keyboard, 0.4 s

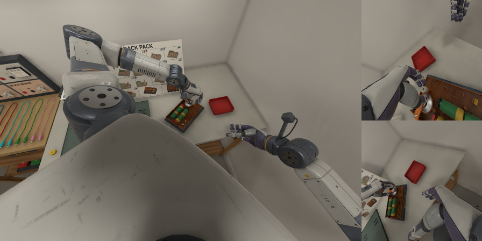R 223 487 225, -86 41 30, 50 61 62, 96, tips 15 -12 123, 21 106 124, 4 106 125, -13 107 122, -28 104 102. L 77 562 444, 0 100 0, -97 0 -23, 24, tips 15 -27 124, 24 -67 125, 7 -66 125, -10 -40 66, -22 -39 60. Base. Head 47 60. Camera 632, 0 87 49, 100 0 0

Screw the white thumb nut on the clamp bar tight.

L> d1 q20 x1
